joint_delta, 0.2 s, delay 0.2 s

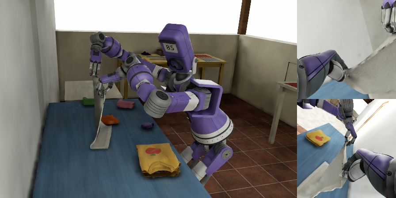R joints 138 45 -74 71 119 -92 -50, 555 -196 1178, 14 0 -99, 11 99 2, 0, tips 17 41 123, 23 56 125, 4 56 126, -13 50 122. L joints 126 33 -67 115 57 -92 77, 541 26 1131, 23 -17 -96, -97 1 -23, 0, tips 11 -46 122, 18 -54 125, 3 -55 125, -13 -49 122. Torso joints 378. Base. Camera 689 1336 1560, -27 -91 -32, -96 27 5

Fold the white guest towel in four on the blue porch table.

R501500501498497494489499t502527487i497483493m500490495r500500500 L582459473442508443449500t508477488i502518492m502508497r500500500 T497 B500500500
